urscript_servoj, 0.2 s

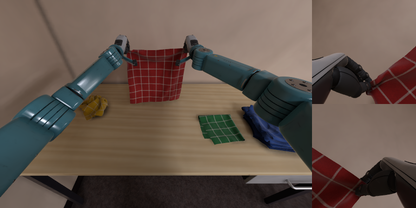R joints 98 16 -87 46 -3 -31 90, 846 -163 1154, 82 0 -58, 58 0 82, 0, tips 16 41 126, 23 51 126, 8 50 126. L joints 85 10 -50 46 -12 -29 61, 846 157 1155, 82 -1 -57, -57 0 -82, 0, tips 15 -45 123, 23 -52 125, 4 -51 124. Torso joints 278. Base. Head 0 40. Camera 165 0 1342, 77 0 -64, 0 -100 0
servoj([1.7094, 0.2752, -1.5153, 0.8116, -0.0589, -0.5388, 1.5674]) # right
rq_move(255) # right
set_thumb([0.016, 0.041, 0.126]) # right
set_index([0.023, 0.051, 0.126]) # right
set_middle([0.008, 0.050, 0.126]) # right
servoj([1.4867, 0.1782, -0.8813, 0.8034, -0.2050, -0.4984, 1.0727]) # left
rq_move(255) # left
set_thumb([0.015, -0.045, 0.123]) # left
set_index([0.023, -0.052, 0.125]) # left
set_middle([0.004, -0.051, 0.124]) # left
set_torso([0.278])
set_base([0.000, 0.000, 0.0000])
set_head([-0.0013, 0.6982])

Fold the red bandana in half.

servoj([1.6487, 0.3205, -1.4994, 0.9124, -0.1524, -0.5945, 1.6286]) # right
set_thumb([0.018, 0.075, 0.111]) # right
set_index([0.018, 0.029, 0.115]) # right
set_middle([0.005, 0.039, 0.120]) # right
servoj([1.4023, 0.2110, -0.8654, 0.9045, -0.2606, -0.5310, 1.1048]) # left
rq_move(254) # left
set_thumb([0.018, -0.066, 0.112]) # left
set_index([0.020, -0.036, 0.118]) # left
set_middle([0.005, -0.045, 0.121]) # left
set_base([0.000, 0.000, 0.0005])
